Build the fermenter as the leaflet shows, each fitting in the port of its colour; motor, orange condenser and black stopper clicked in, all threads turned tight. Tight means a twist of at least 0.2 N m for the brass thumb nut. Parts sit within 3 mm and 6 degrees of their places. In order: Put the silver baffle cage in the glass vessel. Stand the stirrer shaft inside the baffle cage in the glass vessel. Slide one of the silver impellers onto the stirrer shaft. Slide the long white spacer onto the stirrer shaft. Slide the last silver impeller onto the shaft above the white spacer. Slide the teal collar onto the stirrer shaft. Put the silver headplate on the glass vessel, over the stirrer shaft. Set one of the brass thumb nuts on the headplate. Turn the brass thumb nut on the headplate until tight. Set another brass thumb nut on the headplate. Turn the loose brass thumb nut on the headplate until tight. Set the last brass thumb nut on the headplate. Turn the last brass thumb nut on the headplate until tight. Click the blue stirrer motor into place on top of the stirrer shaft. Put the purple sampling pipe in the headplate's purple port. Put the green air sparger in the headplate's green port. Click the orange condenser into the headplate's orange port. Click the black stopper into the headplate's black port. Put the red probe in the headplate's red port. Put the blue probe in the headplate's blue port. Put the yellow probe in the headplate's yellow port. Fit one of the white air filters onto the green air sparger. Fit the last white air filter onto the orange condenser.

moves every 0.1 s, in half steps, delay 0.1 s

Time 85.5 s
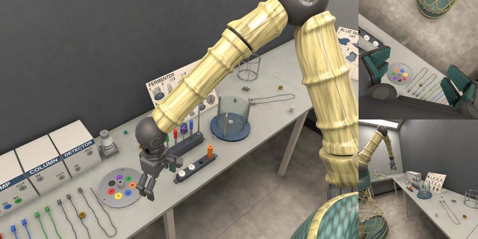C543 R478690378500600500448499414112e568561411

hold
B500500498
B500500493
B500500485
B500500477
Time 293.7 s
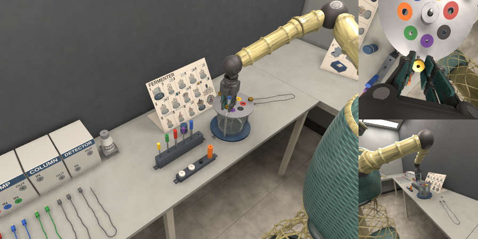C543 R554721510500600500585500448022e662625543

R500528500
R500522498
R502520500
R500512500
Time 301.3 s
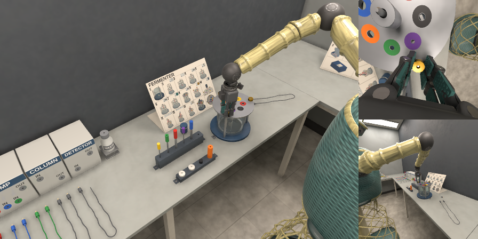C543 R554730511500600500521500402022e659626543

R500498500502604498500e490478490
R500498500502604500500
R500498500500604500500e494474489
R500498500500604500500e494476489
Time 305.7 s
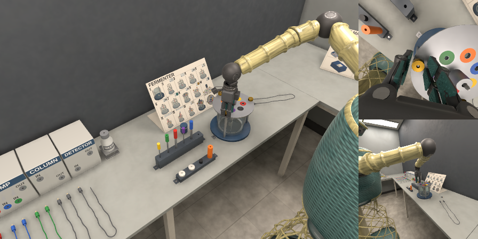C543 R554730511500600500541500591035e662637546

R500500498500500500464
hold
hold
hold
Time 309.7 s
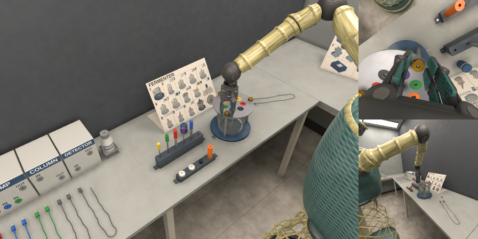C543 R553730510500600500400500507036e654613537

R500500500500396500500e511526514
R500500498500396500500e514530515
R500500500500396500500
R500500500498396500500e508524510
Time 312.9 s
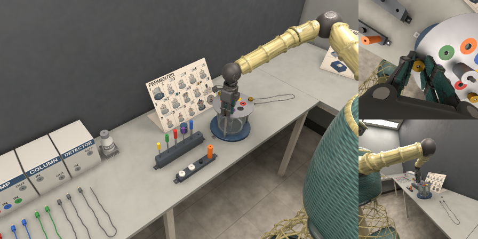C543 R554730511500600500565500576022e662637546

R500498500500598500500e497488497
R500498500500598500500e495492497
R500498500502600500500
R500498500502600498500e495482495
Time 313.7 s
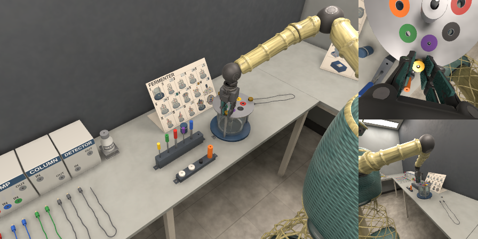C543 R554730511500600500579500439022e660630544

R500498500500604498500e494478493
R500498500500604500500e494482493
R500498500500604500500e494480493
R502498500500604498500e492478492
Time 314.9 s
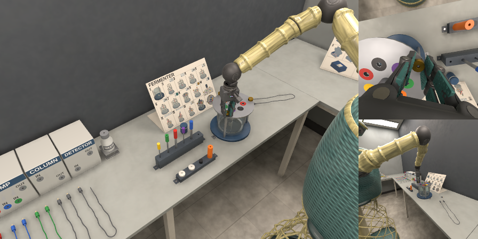C543 R554730510500600500400500490022e655616538

R500498500500542500500
R500498500500512500500
hold
hold
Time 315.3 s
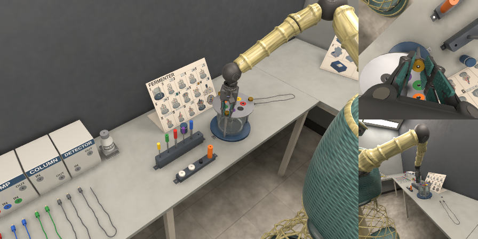C543 R554730510499600500404500529022e654612536

R500498500500498500513
hold
hold
hold
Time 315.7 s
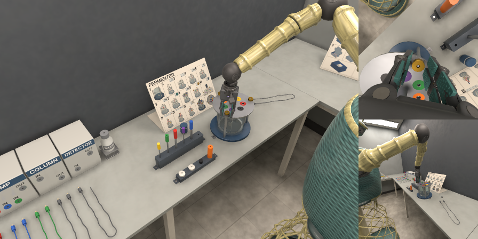C543 R554730511499600500404500528036e654612537

R500500498500480500500
R500500500500440500500e506520511
R500500500500408500500e512530516
R500500500500396500500e512530516
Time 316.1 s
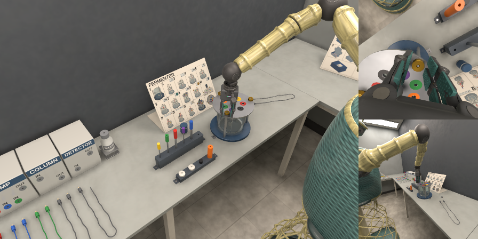C543 R554730510500600500400500507035e655614538

R500500500500396500500e511528514
R500498498500396500500e509526512
R500500498500396500500e508526510
R500500498500398500500e508526510
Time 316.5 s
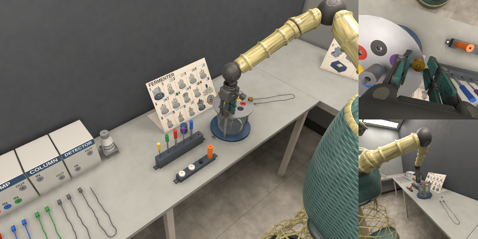C543 R554730511500600500425500434035e657620541

R500500500500398500500
R500500500500396500500e506522509
R500500498500396500500
R500500500500396500500e508522508
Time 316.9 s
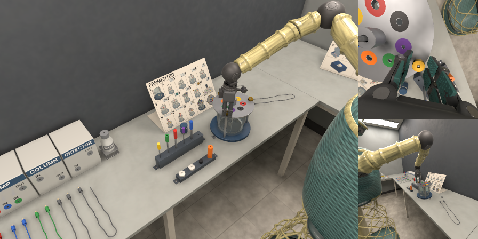C543 R554730511500600500494500400036e659625543

R500500500500396500500
R500500498498396500500e506522507
R500498498500396500500e506522507
R500500500500398500500
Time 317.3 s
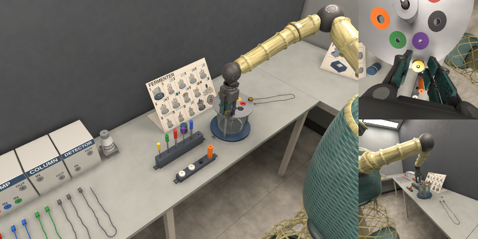C543 R554730511500600500567500426035e660630544

R500500500500400500500e503516505
R500500498500402500500
R500500498500402500500e505516505
R498500498498400500500
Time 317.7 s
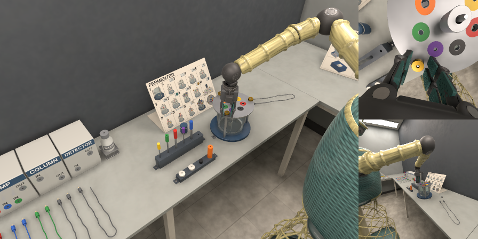C543 R554730511500600500600500493035e661633545

R500500500498400500500e503516503
R500500500500402500500e505516505
R500500500500402500500
R500500500500406500500e507512505
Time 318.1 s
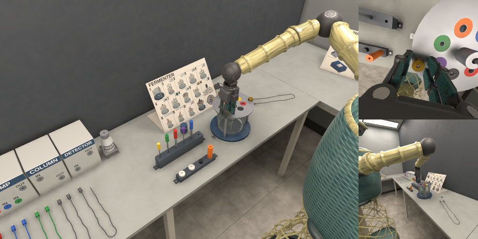C543 R554730511500600500577500564035e662637546

R500500498500438500500
hold
hold
R500498500500500500464
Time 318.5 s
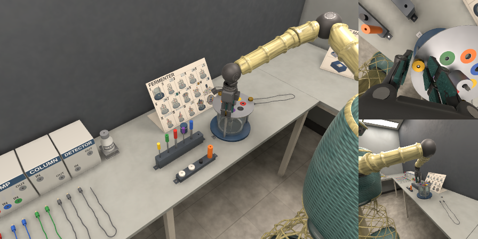C543 R554730511500600500540500591035e662638547

hold
hold
hold
R500500500500504500500
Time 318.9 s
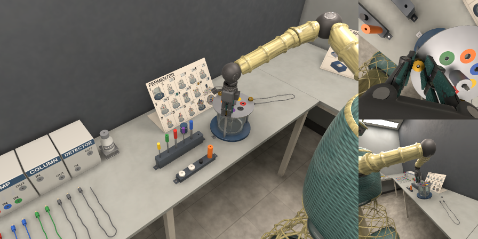C543 R554730511500600500540500592023e662638547

R500500500500538500500e500500500
R500500500500578500500
R500500500500596500500e497488497
R500500500500598500500
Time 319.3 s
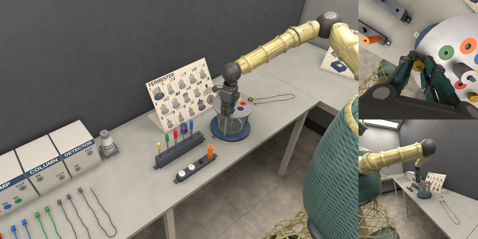C543 R554730511500600500565500576023e662637546

R500500500500598500500e497488497
R500500500502600500500e495490497
R500500500502600500500
R500500500502598500500e495484495
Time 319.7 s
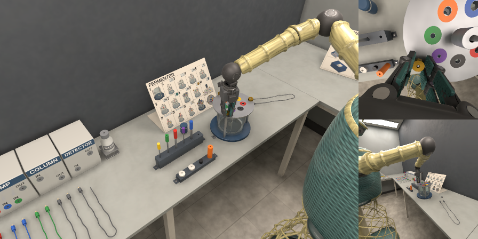C543 R554730511500600500599500510023e661634546

R500500500502598500500
R500500500500602500500e495484495
R500500500500604498500e495486495
R500500500502604498500e495484495
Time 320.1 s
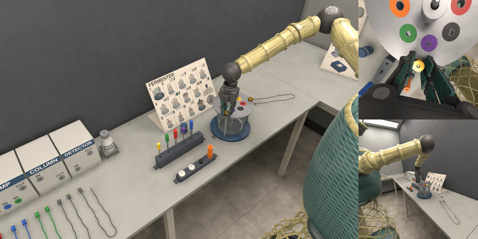C543 R554730511500600500579500439023e661631545

R500500500502604498500
R500500500500604498500e494478493
R500500500500604500500e494482493
R500500500500604500500e492480492
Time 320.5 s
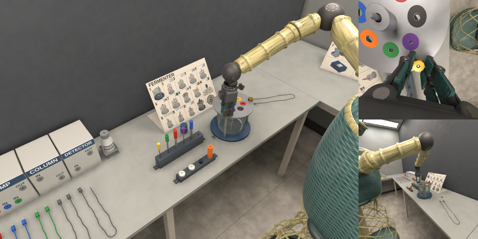C543 R554730511500600500511500401023e659627543

R500500500500604498500e492478492
R500500500500604498500e492480492
R500500500500604500500
R500498500502604500500e491474488
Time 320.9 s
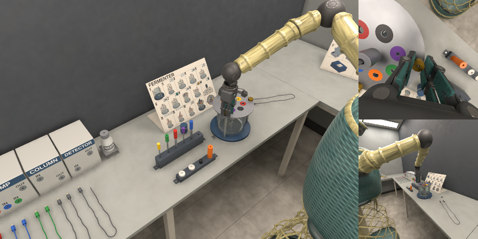C543 R554730511500600500437499422023e658622541

R500498500502604500500
R500498500500602500500e489472486
R500498500502602498500e489470486
R500498500502584498500
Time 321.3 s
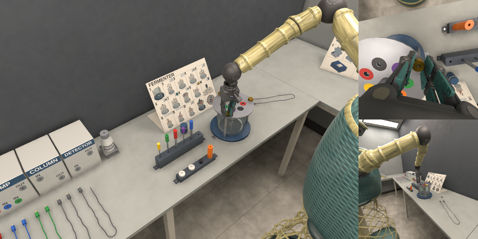C543 R554730510499600500401499490022e656616539

R500498500500544500500
hold
hold
R500498500500500500513
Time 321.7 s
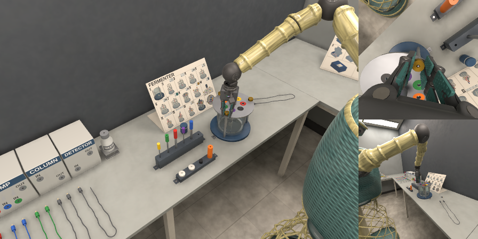C543 R554730510499600500404499529022e654612537

hold
hold
hold
R500500500500494500500
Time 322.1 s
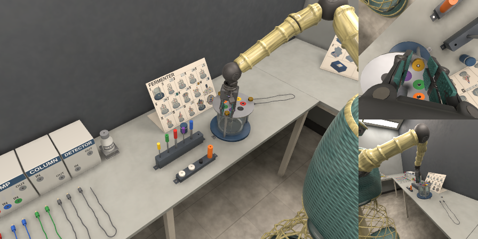C543 R554730511499600500404499529036e654612537

R500500500500460500500e506516509
R500500498500420500500e509530514
R500502500500400500500e512532516
R500500500500396500500e509530514
